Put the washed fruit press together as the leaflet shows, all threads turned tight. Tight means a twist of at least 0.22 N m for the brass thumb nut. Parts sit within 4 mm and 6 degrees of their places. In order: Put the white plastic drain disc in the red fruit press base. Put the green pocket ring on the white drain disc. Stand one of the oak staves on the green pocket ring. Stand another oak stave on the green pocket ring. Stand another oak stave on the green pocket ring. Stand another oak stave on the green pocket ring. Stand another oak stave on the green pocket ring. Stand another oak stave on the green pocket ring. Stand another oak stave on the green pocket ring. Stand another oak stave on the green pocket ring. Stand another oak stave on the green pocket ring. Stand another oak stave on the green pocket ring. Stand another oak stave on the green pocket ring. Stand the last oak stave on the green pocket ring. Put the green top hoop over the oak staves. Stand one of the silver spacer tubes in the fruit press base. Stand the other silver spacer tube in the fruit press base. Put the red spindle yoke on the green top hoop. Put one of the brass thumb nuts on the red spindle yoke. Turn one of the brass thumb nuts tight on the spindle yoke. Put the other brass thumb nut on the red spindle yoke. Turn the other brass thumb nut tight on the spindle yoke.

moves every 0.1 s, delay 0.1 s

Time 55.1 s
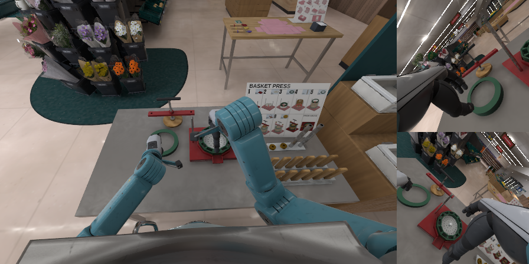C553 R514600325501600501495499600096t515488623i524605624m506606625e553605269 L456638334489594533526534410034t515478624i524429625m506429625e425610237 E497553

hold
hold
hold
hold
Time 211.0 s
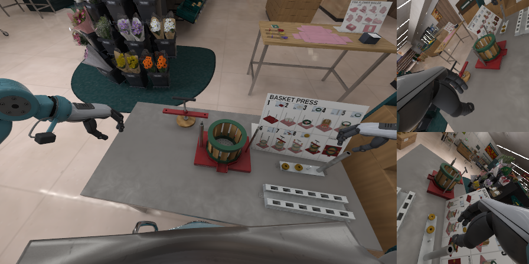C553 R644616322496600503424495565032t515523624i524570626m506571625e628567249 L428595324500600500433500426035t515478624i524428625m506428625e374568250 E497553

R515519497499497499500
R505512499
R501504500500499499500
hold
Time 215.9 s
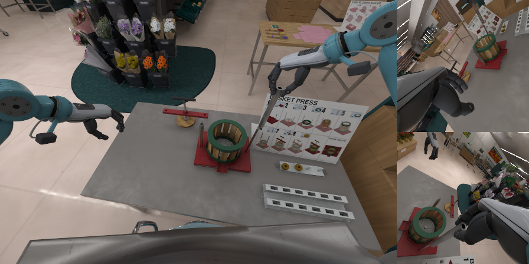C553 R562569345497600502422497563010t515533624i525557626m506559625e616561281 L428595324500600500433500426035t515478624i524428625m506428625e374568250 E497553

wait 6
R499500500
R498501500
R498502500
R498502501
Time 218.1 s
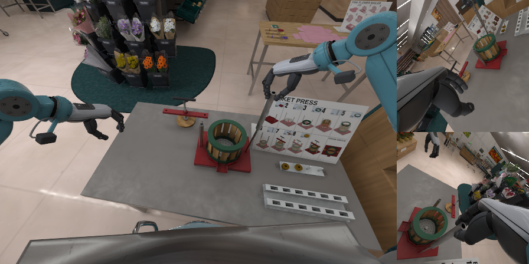C553 R559574345498600502422497563010t515533624i525557626m506559625e615563281 L428595324500600500433500426035t515478624i524428625m506428625e374568250 E497553

R500504500
hold
hold
hold
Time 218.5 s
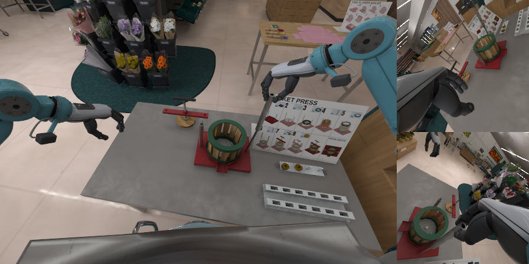C553 R559576345498600502422497563010t515533624i525557626m506559625e615564280 L428595324500600500433500426035t515478624i524428625m506428625e374568250 E497553

R504510500
R507521500
R507533500
R504541500
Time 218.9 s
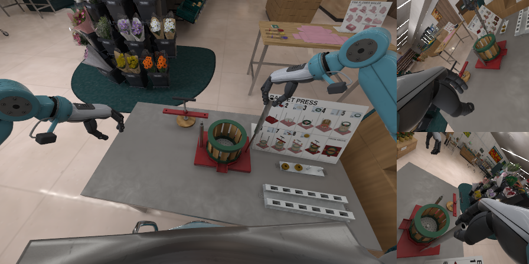C553 R561584345497600502423497563010t515533624i525557626m506559625e617566276 L428595324500600500433500426035t515478624i524428625m506428625e374568250 E497553

R501549499
R500553500
R500554500
R500551500
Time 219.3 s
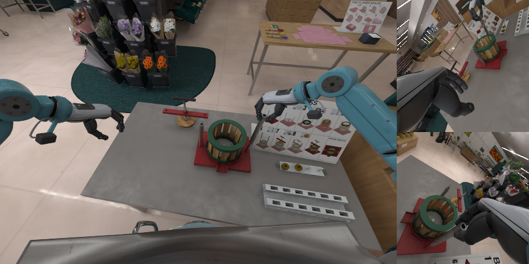C553 R561605345497600502422497563010t515533624i525557626m506559625e616574270 L428595324500600500433500426035t515478624i524428625m506428625e374568250 E497553

R500543500
R500532500
R499521500
R499513500
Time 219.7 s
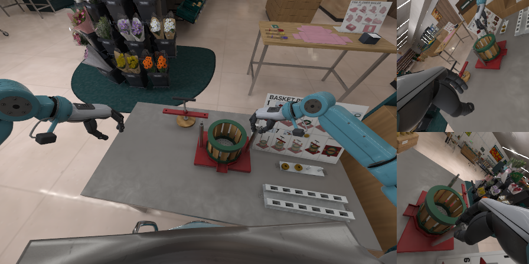C553 R562620345497600502422497563010t515533624i525557626m506559625e615579267 L428595324500600500433500426035t515478624i524428625m506428625e374568250 E497553

R500509500
R500508500
hold
R499501500
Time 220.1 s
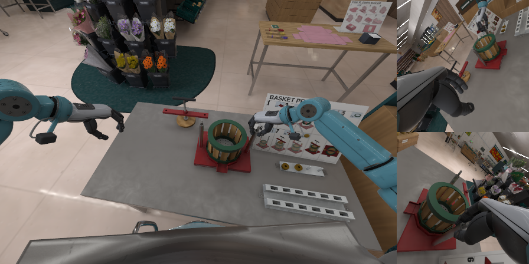C553 R562623345497600502422497563010t515533624i525557626m506559625e614580267 L428595324500600500433500426035t515478624i524428625m506428625e374568250 E497553

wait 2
R500500500t502508498i499495498m500497499
R500498500t500501500i500501500m500499500
Rt500499500m500501500
Rt500499500i500502500m500502500
Rt500498500i500502500m500503500
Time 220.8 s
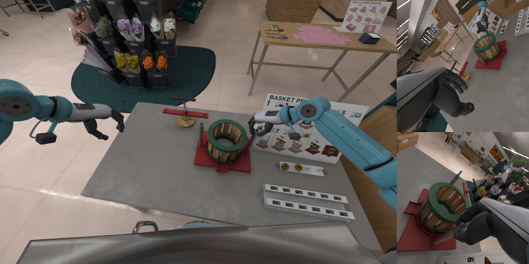C553 R562623345498600502422497563013t515531625i525558626m506560625e614579267 L428595324500600500433500426035t515478624i524428625m506428625e374568250 E497553

R500498500t500498500i500503500m500503500
R500489500t500492500i499511500m500508500
R500477500
R500465500t501496500i499507499
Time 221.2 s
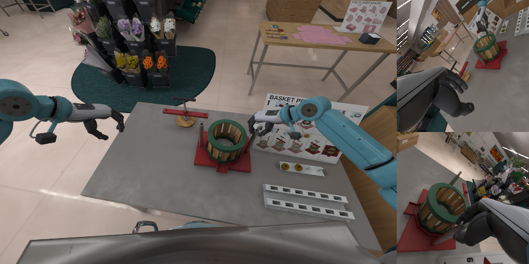C553 R561619345498600503422496563024t514526625i525565626m507565625e615578267 L428595324500600500433500426035t515478624i524428625m506428625e374568250 E497553

R500460500
R500465500m500501500
R500475500
R500487500
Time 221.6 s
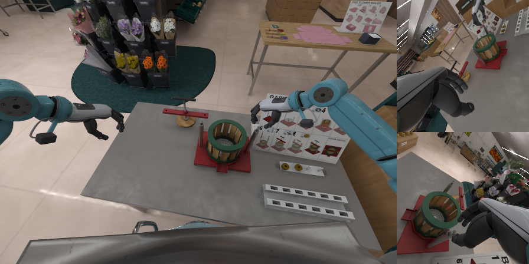C553 R561605345498600503422497563030t515524625i524569625m507569625e617573270 L428595324500600500433500426035t515478624i524428625m506428625e374568250 E497553

hold
hold
hold
R500500500 B500500496
B500500485
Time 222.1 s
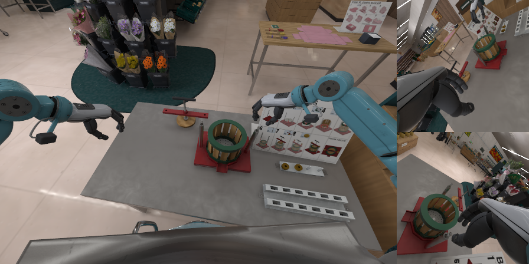C553 R561603345498600502422497563030t515524625i524569625m507569625e617573270 L428595324500600500433500426035t515478624i524428625m506428625e374568251 E497553

B500500469
B500500454
B500501442
B500501435
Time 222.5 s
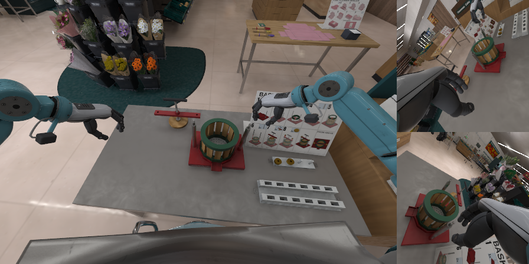C553 R561603345498600502422497563030t515524625i524569625m507569625e618573268 L428595324500600500433500426035t515478624i524428625m506428625e374568253 E497553

B500501433
B500500434
B500500440
B500500450
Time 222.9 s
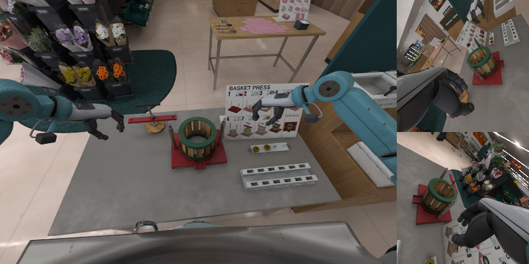C553 R561603345497600502422496563030t515524625i524569625m507569625e617573270 L428595324500600500433500426035t515478624i524428625m506428625e374568250 E497553

B500501463
B500500478
hold
hold
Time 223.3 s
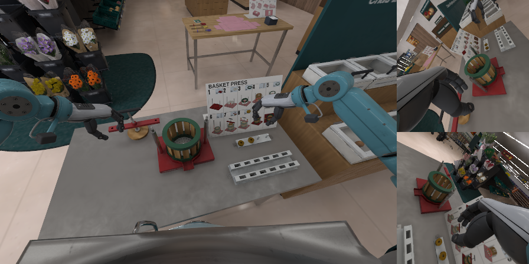C553 R561603345497600502422496563030t515524625i524569625m507569625e617573271 L428595324500600500433500426035t515478624i524428625m506428625e374568250 E497553

hold
hold
hold
hold
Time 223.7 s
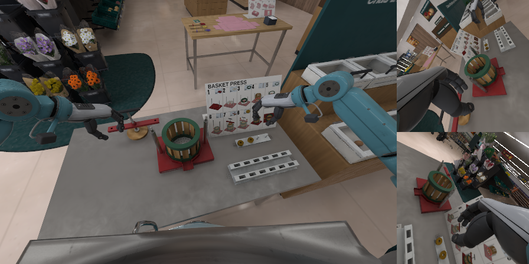C553 R561603345498600502422497563030t515524625i524569625m507569625e617573271 L428595324500600500433500426035t515478624i524428625m506428625e374568250 E497553

L500498502499496499500
L498497505498492498500t500498500i500502500m500502500
L496499512498488496500t500496500
L494503521498485495500t500498500i500502500
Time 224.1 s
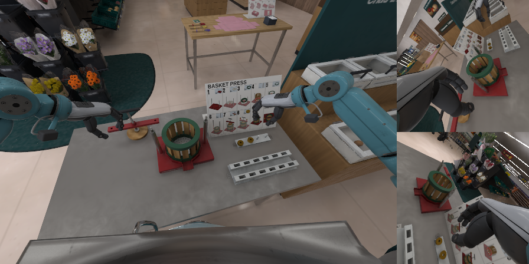C553 R561603345498600502422497563030t515524625i524569625m507569625e617573271 L427594327503600498441500419032t515476624i524430625m506430625e374569251 E497553

L491508532498483495500t500496500i500502500m500502500
L488514540498483495500t500501500i500501500m500501500
L486517545498483494500t500501500
L485518546499483494500
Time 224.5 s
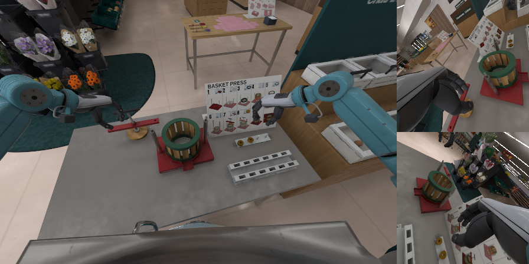C553 R561603345498600502422497563030t515524625i524569625m507569625e617573271 L423599342512599496462501407029t515475624i524431625m506431625e380574259 E497553

L483518547499482495500
L482518547500482495500
L482519546500482494500
L483520544501482494500
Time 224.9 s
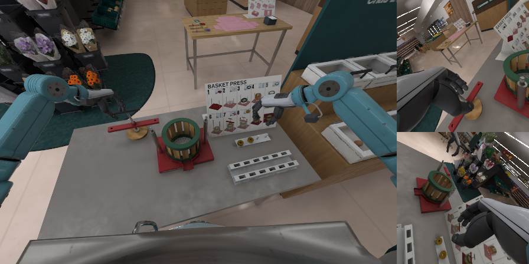C553 R561603345498600502422497563030t515524625i524569625m507569625e617573271 L416607362522598498487501401030t515476624i524431625m506431625e389577270 E497553

L484521542501482495500
L485522539502482495500
L488522533502483495500
L490521526502484496500
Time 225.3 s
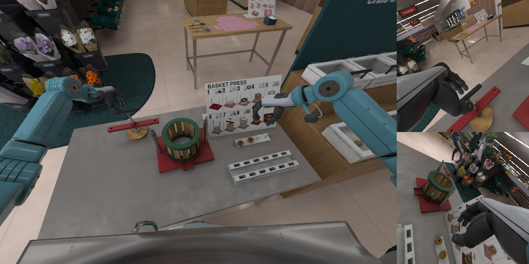C553 R561603345498600502422497563030t515524625i524569625m507569625e617573271 L411616378530595506512502401030t515476624i524431625m506431625e398577279 E497553

L494517516502488497500
L497512507502491498500
L499506502
hold
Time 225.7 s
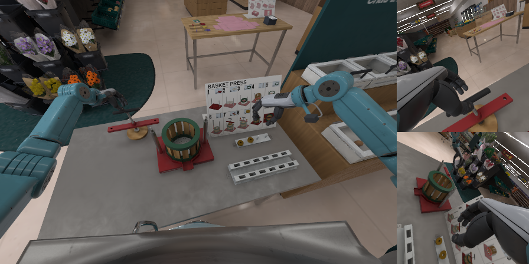C553 R561603345498600502422497563030t515524625i524569625m507569625e617573271 L409621383532594512526503403030t515476624i524431625m506431625e402578281 E497553

hold
L499509500500499500500
L498516500t500498500i500503500m500502500
L498519500t500495500i500505500m500505500
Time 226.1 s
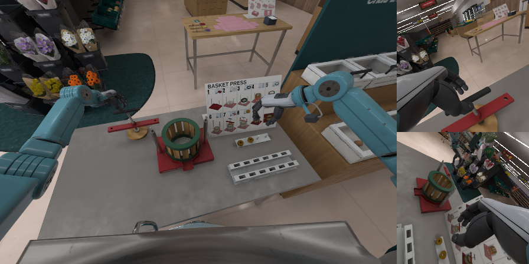C553 R561603345498600502422497563030t515524625i524569625m507569625e617573271 L409625383532594512527503404029t515475624i524432625m506431625e403579281 E497553

L499515501i500505500
L500509500t500496500i500505500m500505500
Lt500496500i500505500m500505500
L500500500t500496500i500505500m500505500
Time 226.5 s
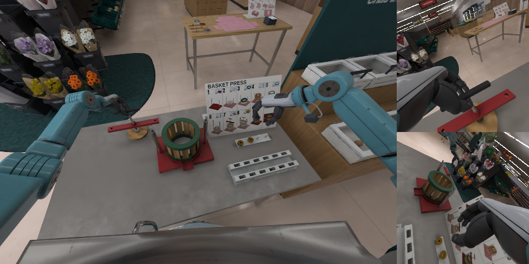C553 R561603345498600502422497563030t515524625i524569625m507569625e617573271 L409629383532594512527503404016t515470624i524439626m506438625e404580281 E497553

Lt500496500i500505500m500505500
Lt500496500i500506500m500505500
Lt500496500i500500499m500505500
Lt500501500i500500499m500505500
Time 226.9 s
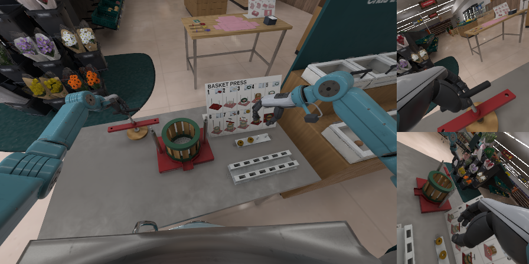C553 R561603345498600502422497563030t515524625i524569625m507569625e617573271 L409629383532594512527503404010t515467625i524441626m506443625e404580282 E497553

Lt500501500m500505500
Lt500492498i499507499m500503499
L500498500t501484495i498511497m499506496
L500488499t502478492i498513496m499508494
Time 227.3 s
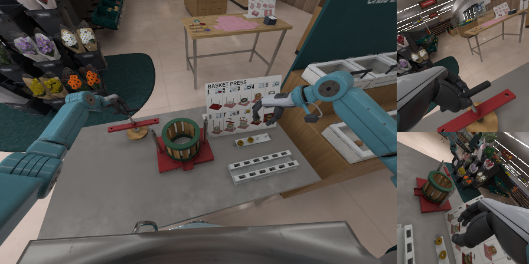C553 R561603345498600502422497563030t515524625i524569625m507569625e617573270 L409629383532594512527503404007t515465624i524442626m506446626e404580281 E497553

L500475500m499509494
L502459501i498512496
L504449500
L507447499t504481493
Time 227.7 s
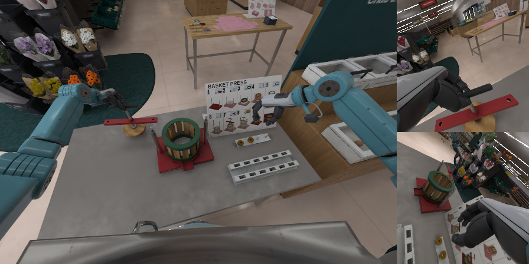C553 R562603345498600502422497563030t515524625i524569625m507569625e617573270 L410615383532594512527503404005t513464624i525443626m506445625e401577281 E497553

L511450498
L515454496
L520455495
L526457494501500500500t505480493i497512495
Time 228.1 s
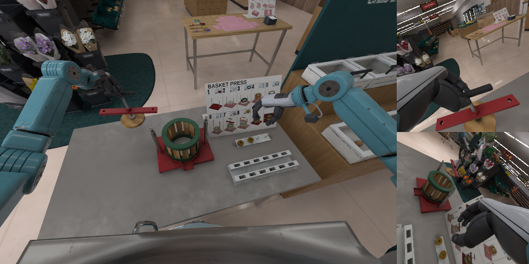C553 R562603345498600502422497563030t515524625i524569625m507569625e617573270 L416596381532594512527503404005t513464624i525443626m506445625e399574282 E497553

L531459494
L534461493
L536464492e507490511
L538469490e509492511
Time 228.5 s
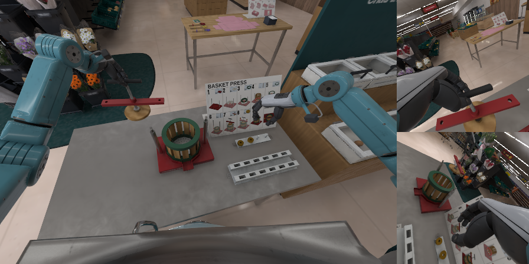C553 R561603345498600502422497563030t515524625i524569625m507569625e617573270 L430581378532594513527504404005t513464624i525444626m506445625e401570286 E497553

L539474488e512495511
L541481487t506480492m499509495e514498510
L543488485e515501508
L545493481e516504506
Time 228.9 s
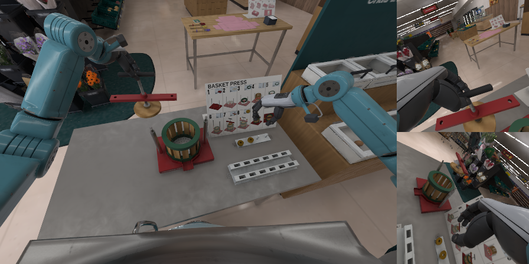C553 R561603345498600502422497563030t515524625i524569625m507569625e617573270 L447573373532594513527504404005t514464624i525443626m505445625e407570290 E497553

L544496478
L543498476t506481493i496514495
L542498474
L537498475
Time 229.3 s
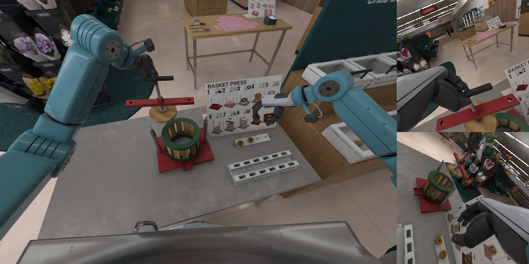C553 R561603345498600502422497563030t515524625i524569625m507569625e617573270 L465573363532594513527504404004t515463624i524443626m505446625e415573292 E497553

L532498476
L526499479
L520502483
L513509488i498514494m501508496
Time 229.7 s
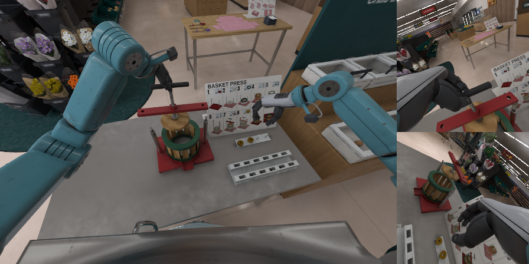C553 R561603345498600502422497563030t515524625i524569625m507569625e617573270 L477574355532594513527504404004t515463624i523443626m505446625e420576292 E497553

L508514492
L504517496
L501516498
L500509499
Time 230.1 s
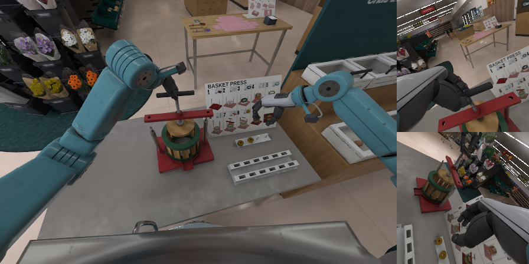C553 R561603345498600502422497563030t515524625i524569625m507569625e617573270 L479581353532594513527504404004t516464624i525443626m507445625e421580289 E497553

L500502499
hold
hold
hold
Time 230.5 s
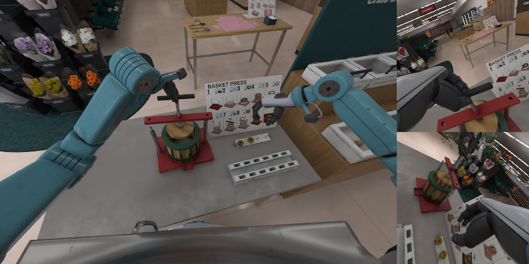C553 R561603345498600502422497563030t515524625i524569625m507569625e617573270 L479583352532594513527504404004t516464624i525443626m507445625e421581289 E497553

hold
hold
L499496499
hold
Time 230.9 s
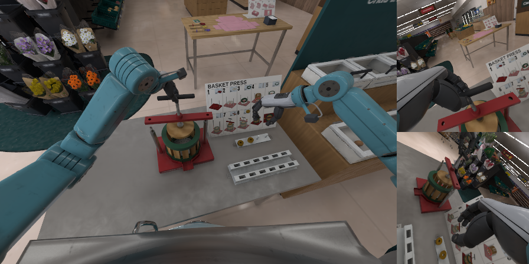C553 R561603345498600502422497563030t515524625i524569625m507569625e617573270 L479583352532594513527504404004t516464624i525443626m507445625e421581289 E497553

hold
hold
L500498499500497500500
L500498497500495500500
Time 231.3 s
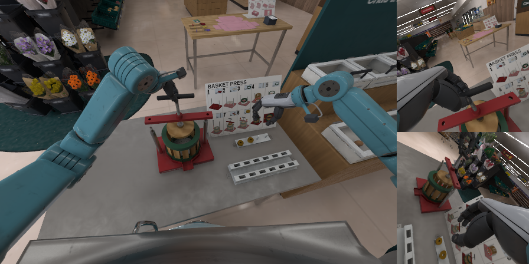C553 R561603345498600502422497563030t515524625i524569625m507569625e617573270 L479582352532594513528504404004t516464624i525443626m507445625e421581289 E497553

L500498496500493500500t503481493i496514494m498508496
L500498496500493500500
L500498497500493500500
L500498497500494500500
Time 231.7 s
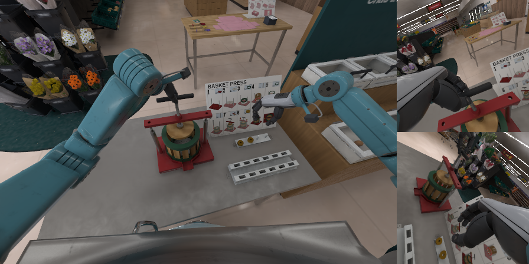C553 R561603345498600502422497563030t515524625i524569625m507569625e617573270 L479583351530594516538504407004t515464624i524443626m506446625e423581289 E497553

hold
hold
hold
Lm500507497
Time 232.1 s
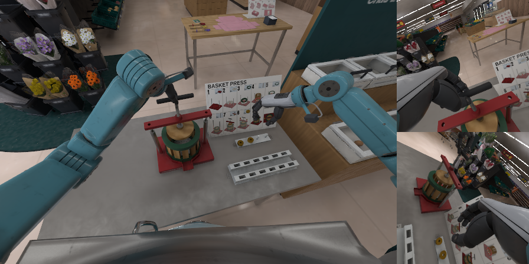C553 R561603345498600502422497563030t515524625i524569625m507569625e617573270 L479583351530594517540504409004t515464624i523443626m506446625e424581289 E497553

L500498500
L501499499
L502500499
Le498499500
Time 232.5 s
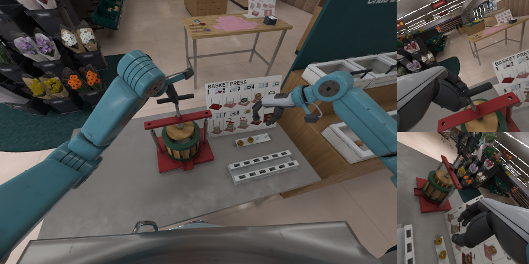C553 R561603345498600502422497563030t515524625i524569625m507569625e617573270 L480583351530594517540504408004t515464624i523443626m506446626e424582289 E497553

L501499500
L501499500
L501501500
L500502499
